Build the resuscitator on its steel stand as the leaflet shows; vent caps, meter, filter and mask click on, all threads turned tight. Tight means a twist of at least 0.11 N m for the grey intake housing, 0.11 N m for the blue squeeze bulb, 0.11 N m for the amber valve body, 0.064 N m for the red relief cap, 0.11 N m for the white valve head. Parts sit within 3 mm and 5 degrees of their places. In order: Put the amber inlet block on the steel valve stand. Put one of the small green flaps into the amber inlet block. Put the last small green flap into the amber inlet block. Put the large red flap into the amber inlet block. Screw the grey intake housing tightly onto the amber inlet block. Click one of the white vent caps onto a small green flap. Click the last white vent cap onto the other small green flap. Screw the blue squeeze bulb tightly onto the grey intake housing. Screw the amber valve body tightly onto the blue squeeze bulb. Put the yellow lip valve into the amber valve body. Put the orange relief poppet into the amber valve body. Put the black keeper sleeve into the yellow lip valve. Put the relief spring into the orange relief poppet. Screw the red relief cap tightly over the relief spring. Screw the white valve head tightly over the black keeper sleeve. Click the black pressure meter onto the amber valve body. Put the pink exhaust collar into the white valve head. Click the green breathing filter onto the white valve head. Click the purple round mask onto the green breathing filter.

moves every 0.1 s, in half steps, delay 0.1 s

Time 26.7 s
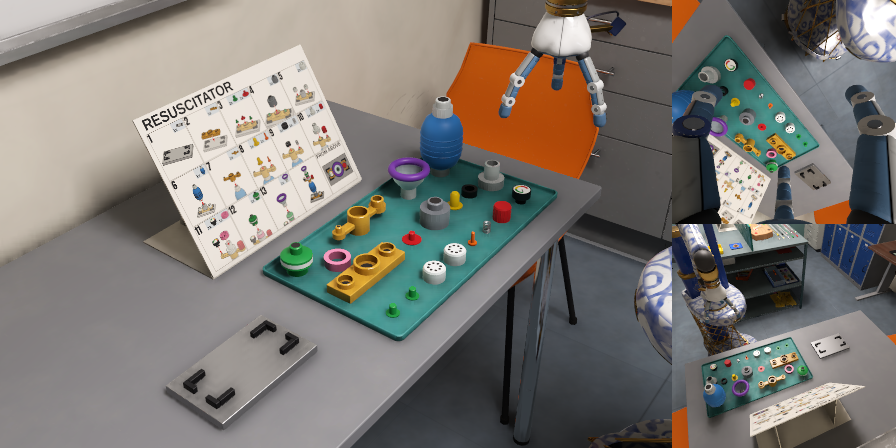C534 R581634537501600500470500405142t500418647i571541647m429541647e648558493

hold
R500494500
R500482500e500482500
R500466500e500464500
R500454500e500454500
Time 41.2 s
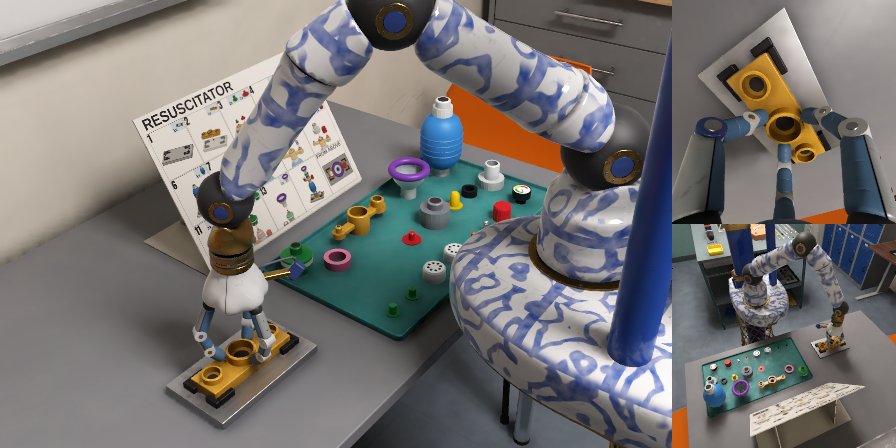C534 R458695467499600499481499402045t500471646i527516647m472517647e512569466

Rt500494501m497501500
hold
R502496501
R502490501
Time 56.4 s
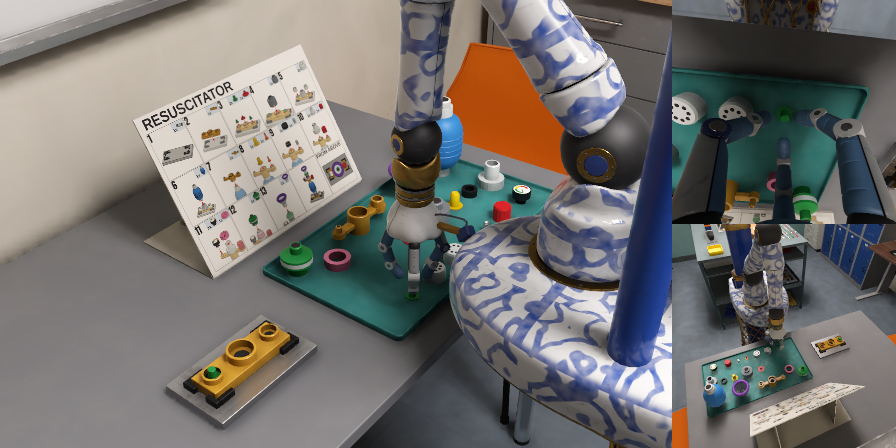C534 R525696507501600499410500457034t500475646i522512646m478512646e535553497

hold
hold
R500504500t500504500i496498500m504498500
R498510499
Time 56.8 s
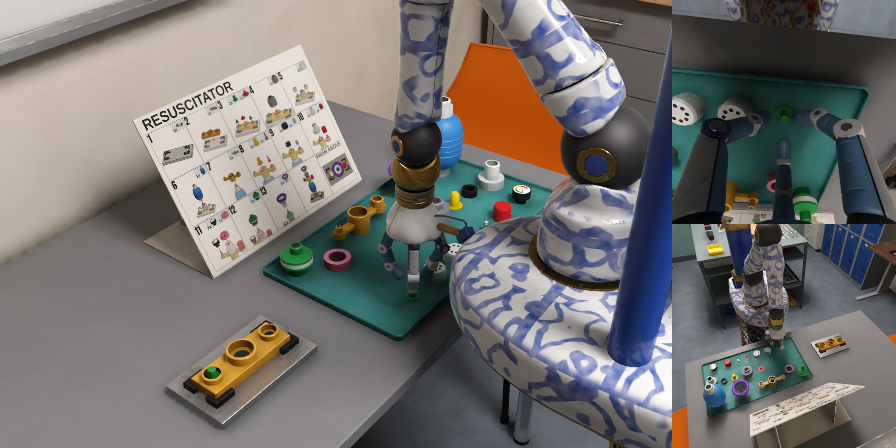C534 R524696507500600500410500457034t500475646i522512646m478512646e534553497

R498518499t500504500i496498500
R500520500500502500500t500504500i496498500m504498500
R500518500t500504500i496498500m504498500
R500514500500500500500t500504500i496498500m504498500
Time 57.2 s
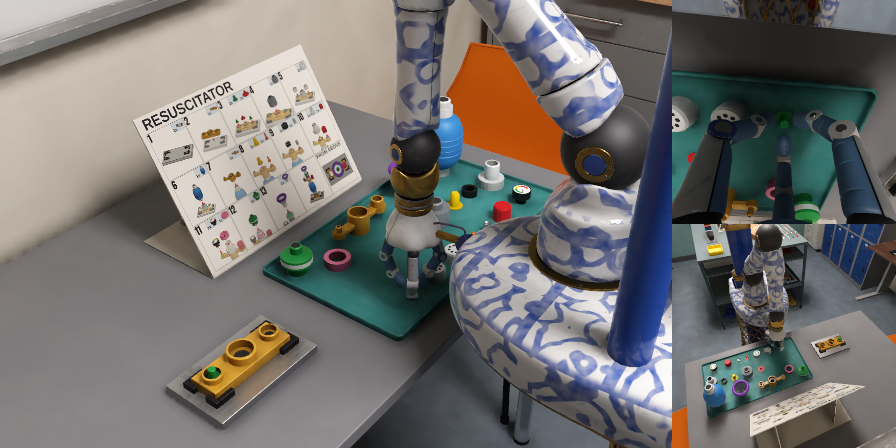C534 R524700507501600500409500458023t500480646i517510646m483510646e532555500

Rt500504500i496498500m504498500
Rt500504500i496497500m504498500
Rt500504500i496497500m504498500
Rt500504500i496497500m504498500
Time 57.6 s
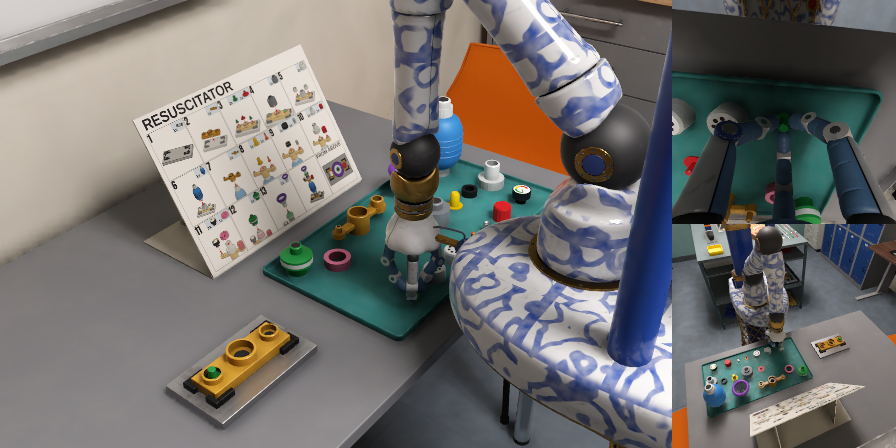C534 R524701507501600500409500458013t500486646i512507647m487507646e531557502

Rt500504500i496498500m504498500
Rt500501500i498499499m501499499
Rt500505497i492496495m507496495
Rt500509494i487492491m513493491
Rt500512493i484491490m516491490
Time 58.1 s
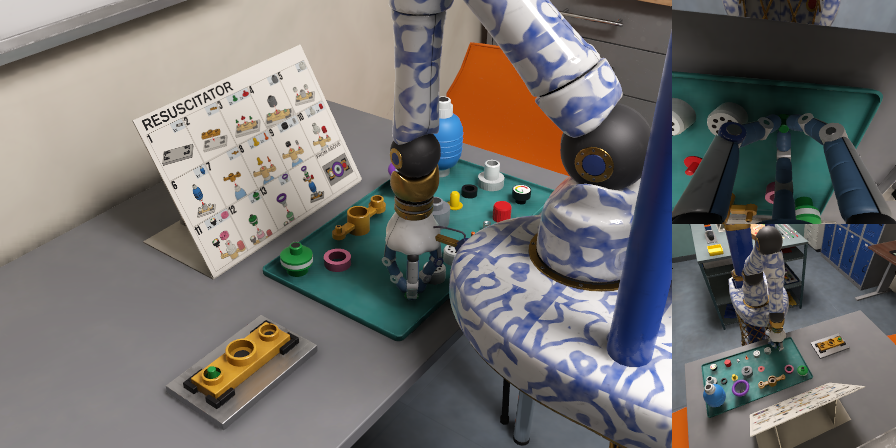C534 R524701507501600500409500458008t500488647i510506647m489506646e531557502

R500492500
R500482500i485492491
R495466497
R484454492
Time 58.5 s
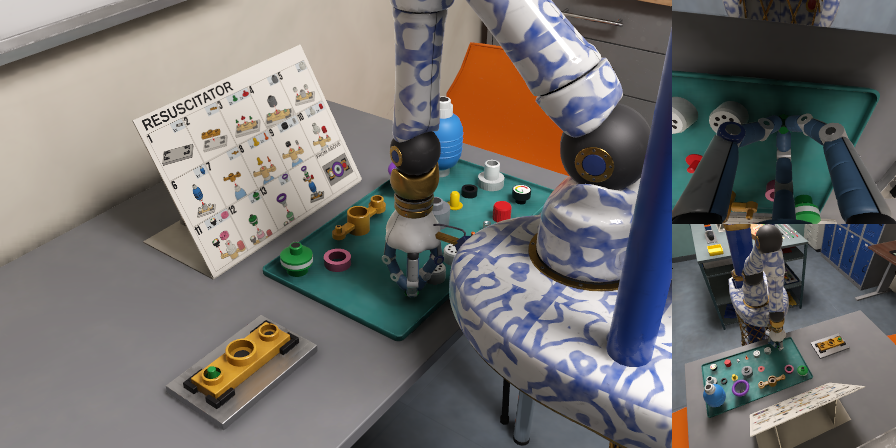C534 R524699507501600500409500458006t500488646i509505646m490506645e532556500

R463448480
R442450468
R422456458500502500500
R411464453500504500500e486498416
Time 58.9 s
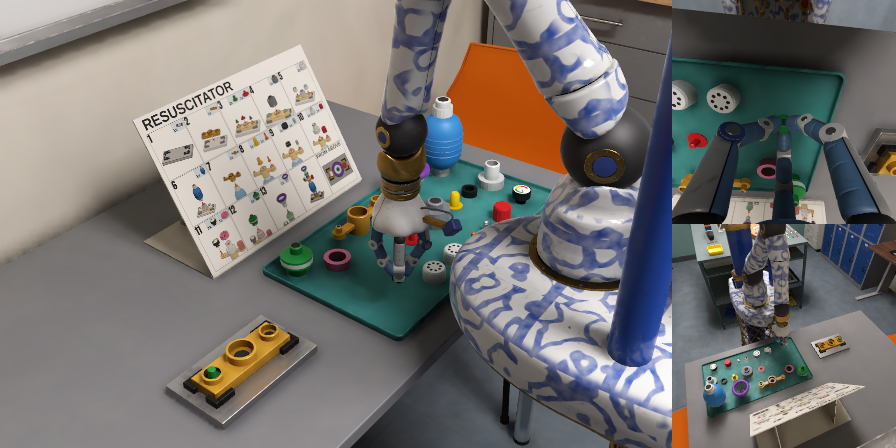C534 R517689503500600500409500458006t500488646i509505646m490506645e535549485

R406472449
R403480447500502500500
R402486449
R400490448499502502500
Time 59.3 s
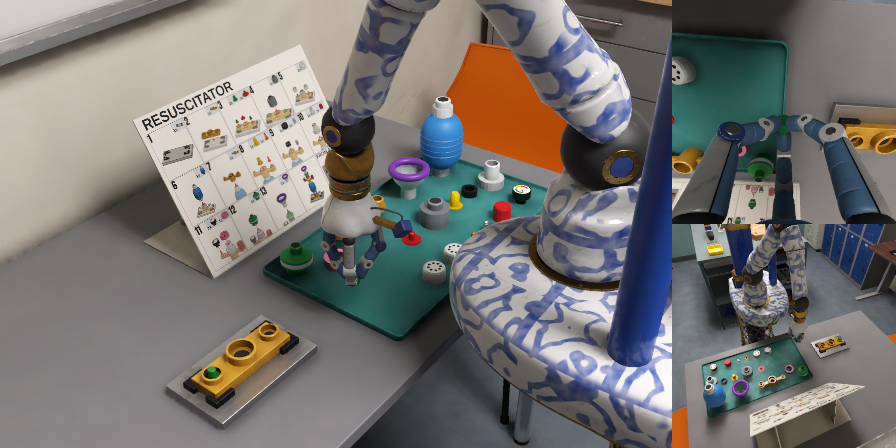C534 R497683493501600500408501460006t500488646i509505646m490506645e531550470

R403498447499504502500
R410504452
R421510459
R440516467
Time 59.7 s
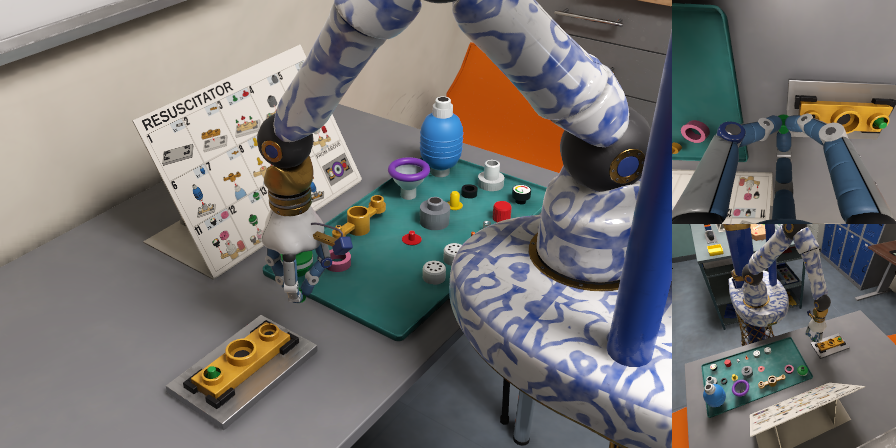C534 R477682483501600500408501462006t500488646i509505646m490506645e524556462

R461522479m514491492e474530485
R479524491e479524491
R492520497
R498514499
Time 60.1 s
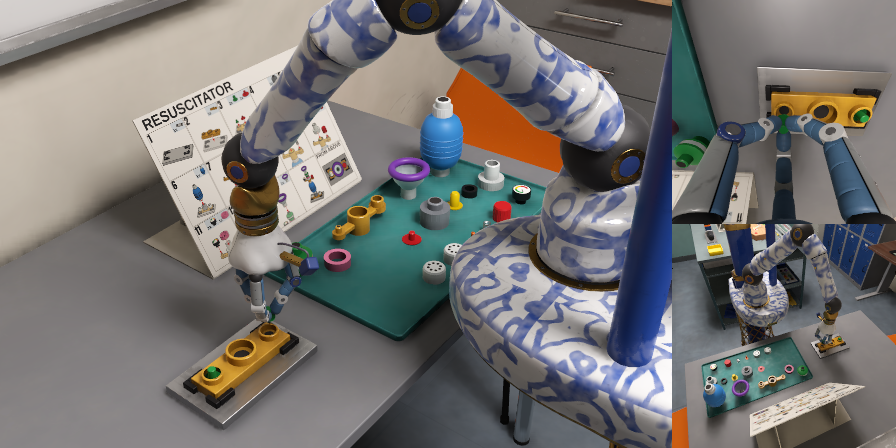C534 R467686478501600500408501462006t500488646i509505646m490506646e518563458

hold
R502502501
hold
hold
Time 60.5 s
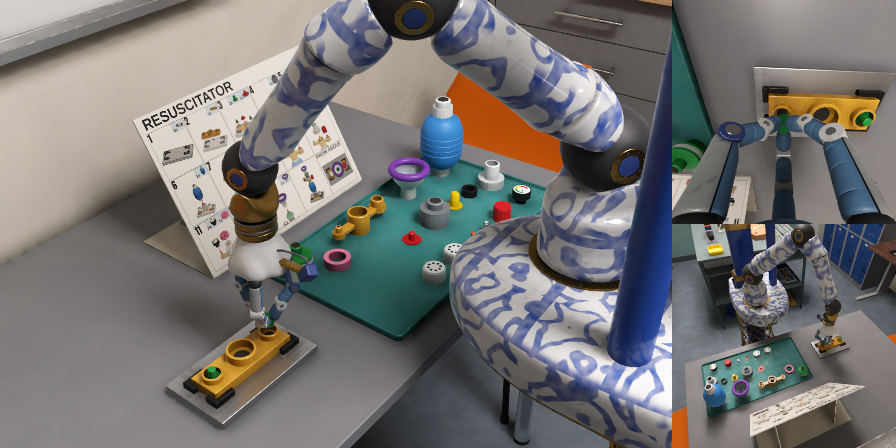C534 R467688478501600500408501462006t500488646i509505646m490505646e517564459

hold
R501504503
R504508505
R502510504
R503510502
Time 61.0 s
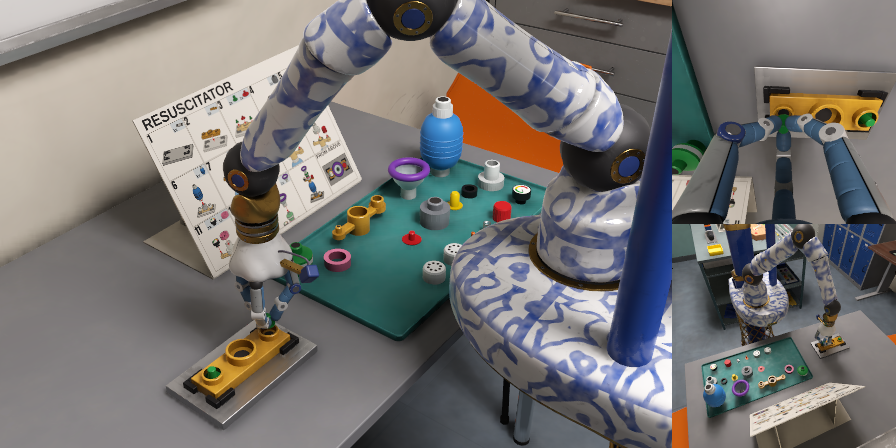C534 R467689478501600500408501462006t500488646i509505646m490505646e517564459

R502510501
R502510501
R497506501
R494502498
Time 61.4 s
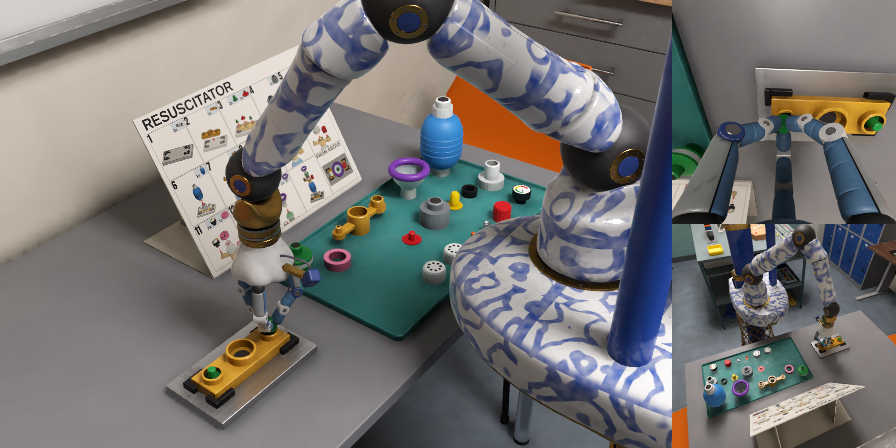C534 R468692479501600500408501462006t500488646i509505646m490505646e515565460

R495502497
R499502494
R503502495i486491491
R506502499
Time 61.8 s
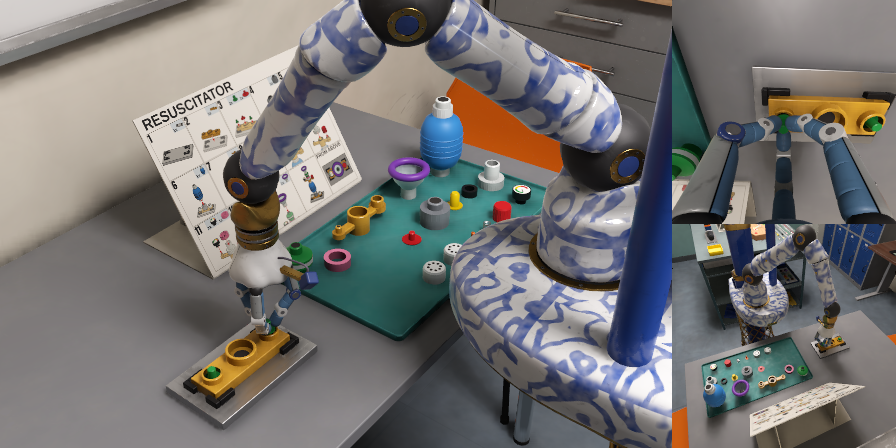C534 R467692478501600500408501462006t500488646i509505646m490505646e515566459

R505502503
R501500506
R498500503
R497500501
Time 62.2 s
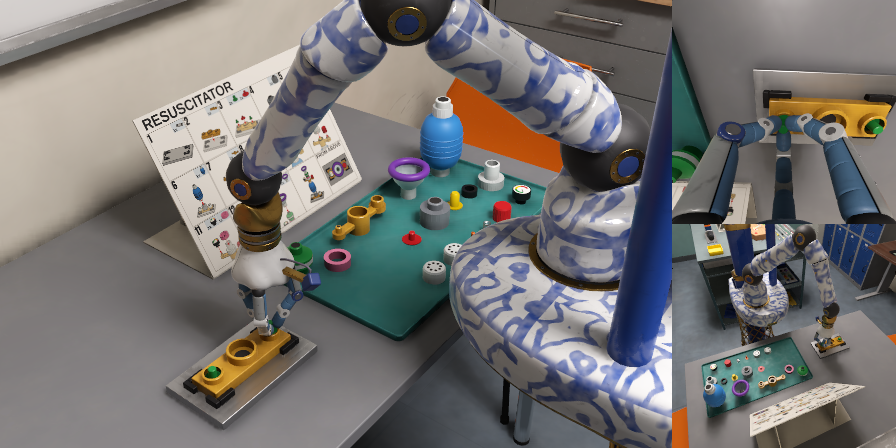C534 R468692478501600500408500462006t500488646i509505646m490505646e515566460

R498502499
hold
hold
hold
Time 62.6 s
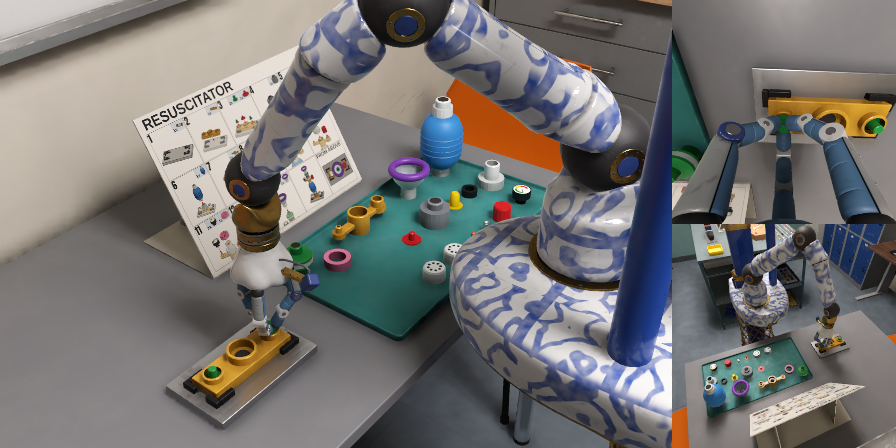C534 R467693478501600500408500462006t500488646i509505646m490505646e515566459

Rt500506497i493496496m507495496
Rt500501500i499500500m501500500
Rt500499500i501500500m499500500
Rt500498500i501501500m499501500
Rt500498499i502501499m498501499
Rt500498499m498501499
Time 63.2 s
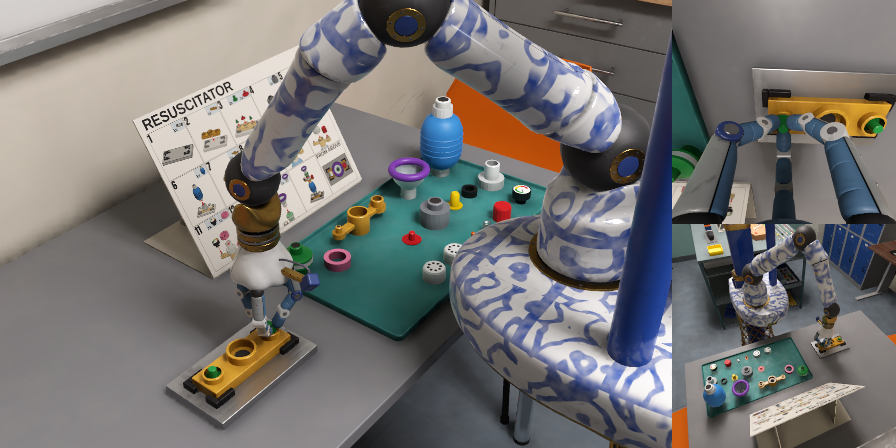C534 R467693478501600500408500462011t500486646i511506646m488507646e515566459

Rt500495500i506503500m495503500
Rt500496501i505503501
Rt500497501i504503501
hold
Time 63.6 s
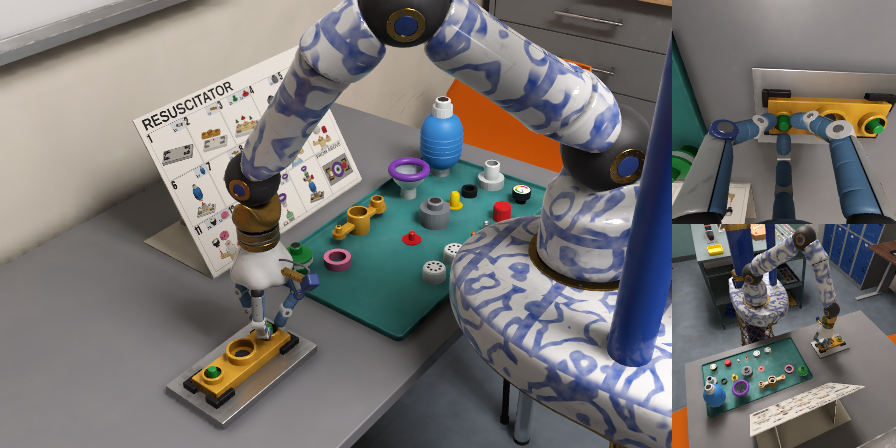C534 R467693478501600500408500462020t500482646i516508646m484509646e515566459

R500496500
R500490500t500499500
R500482500
R501474498
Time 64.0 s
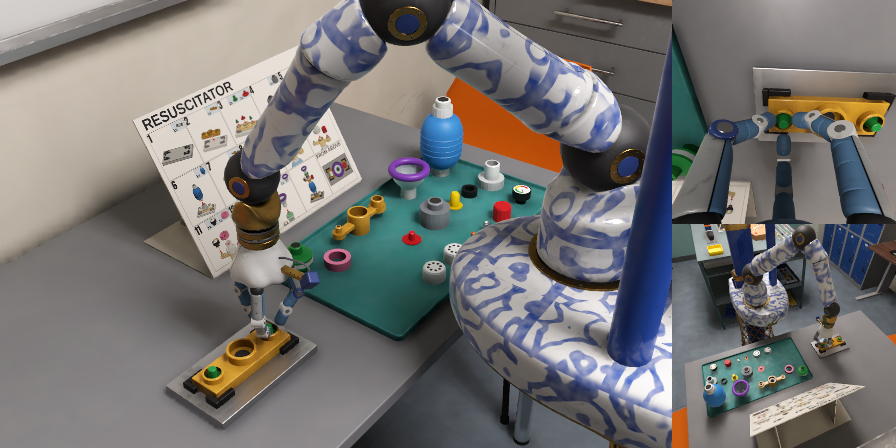C534 R467691478500600500408500462022t500481646i517510646m483509646e515566459

R501474498
R502480501
R501488503
R500494500
